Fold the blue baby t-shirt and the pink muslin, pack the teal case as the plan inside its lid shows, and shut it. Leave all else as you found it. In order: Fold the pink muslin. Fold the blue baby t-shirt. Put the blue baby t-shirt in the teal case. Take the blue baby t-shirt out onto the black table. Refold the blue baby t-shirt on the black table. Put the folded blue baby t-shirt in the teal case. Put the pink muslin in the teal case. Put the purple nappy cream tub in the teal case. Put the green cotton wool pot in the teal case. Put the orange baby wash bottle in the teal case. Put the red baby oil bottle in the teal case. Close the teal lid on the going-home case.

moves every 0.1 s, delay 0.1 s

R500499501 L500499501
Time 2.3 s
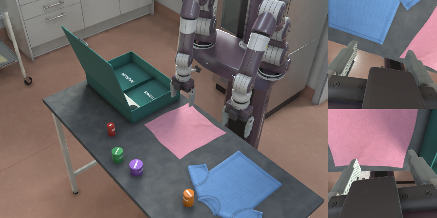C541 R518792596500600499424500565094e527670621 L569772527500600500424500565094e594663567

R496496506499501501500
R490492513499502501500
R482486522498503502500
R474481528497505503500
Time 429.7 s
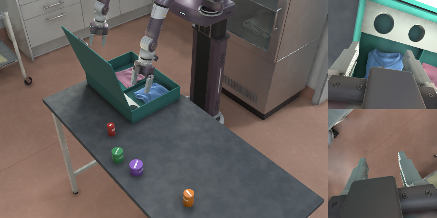C541 R399798727478597494406477476060e442682751 L468795623479596479429500570087e508682664

Re502503501 Le501503502
Re502503501 Le501503502
R500498500e501502501 Le501503502
Re501502501 Le501503502
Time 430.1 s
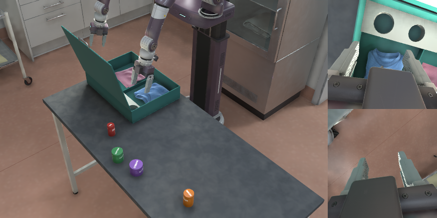C541 R399798727478597494406477476060e443683751 L468795623479596479429500570087e508683665

Re501503501 Le501503502
Re501503501 Le501503502
R501499501e501502501 Le501503502
Re501503501 L501499501e501503501
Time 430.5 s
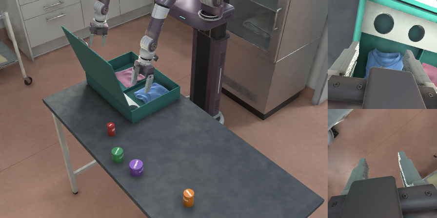C541 R399798727478597494406477476060e444684752 L467795623479596479429500570087e509684666

Re501503501 Le500502501
Re501502500 Le500502501
Re500502500 Le500502501
Re500502500 Le500502501
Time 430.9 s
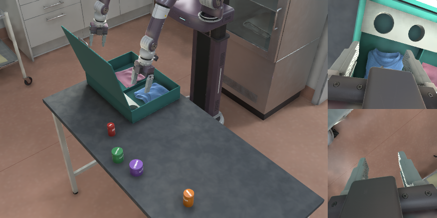C541 R399798727478597494406477476060e444684752 L467795623479596479429500570087e510684666

Re500502500 Le500502501
Re500502500 Le500502501
Re500502500 Le500502501
Re500502500 Le500502501
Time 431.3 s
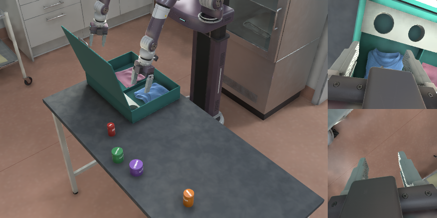C541 R399798727478597494406477476060e445684753 L467795623479596479429500570087e510685666

Re500502500 Le500502501
Re500502500 Le500502501
Re500502500 Le500502501
Re501502500 Le500502500
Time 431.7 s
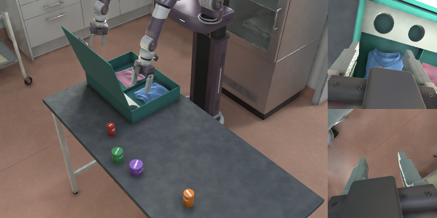C541 R399798727478597494406477476060e445685753 L467795623479596479429500570087e510685667

hold
Re500502500 Le499501500
hold
hold
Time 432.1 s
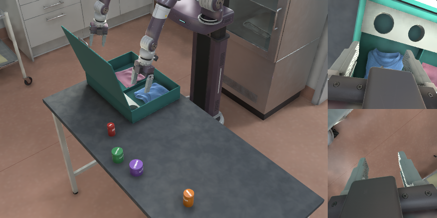C541 R399798727478597494406477476060e445685753 L467795623479596479429500570087e510685667

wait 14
Re501502500 Le500502501
Re502502501 L501498501e501503501
R501498501e502503501 Le502503502
Re503503502 Le502504502
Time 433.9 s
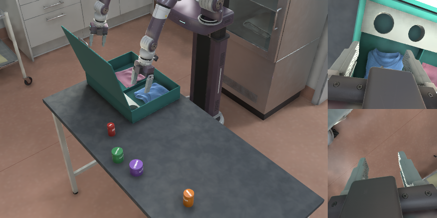C541 R399798727478597494406477476060e446686753 L467795623479596479429500570087e511686667

Re503504502 Le502505503
Re503505502 Le503506503
Re504505502 Le504506504
Re505506503 Le504506504
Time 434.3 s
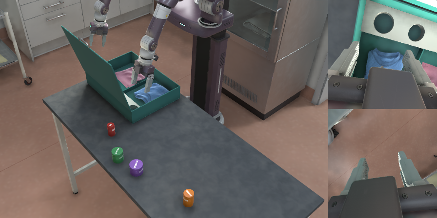C541 R399798727478597494406477476060e448687755 L467795623479596479429500570087e513687669

Re505506503 Le504507504
Re505507503 Le503507504
Re504507503 Le504507504
Re505507503 Le504507504
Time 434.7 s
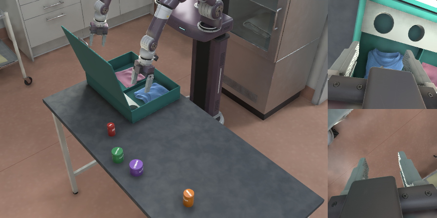C541 R399798727478597494406477476060e450689756 L468795623479596479429500570087e514690671

Re505507503 Le504507504
Re504507503 L501499501e504507504
R500499500e504507503 Le503507504
Re504507503 Le503507503
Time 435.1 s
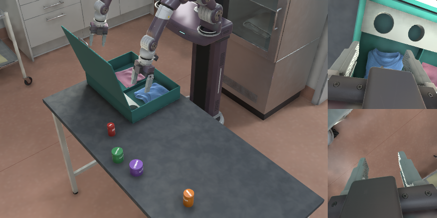C541 R399798727478597494406477476060e453692758 L468795623479596479429500570087e516693673

Re504507502 Le503507503
Re504507502 Le503507503
Re504507502 Le503507503
Re503506502 L501499501e503507503
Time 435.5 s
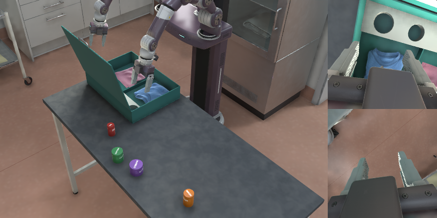C541 R399798727478597494406477476060e454695759 L467795623479596479429500570087e518695674

Re503506502 Le503507503
Re503507502 Le503507503
Re504507502 Le502507502
Re503507502 Le502506502
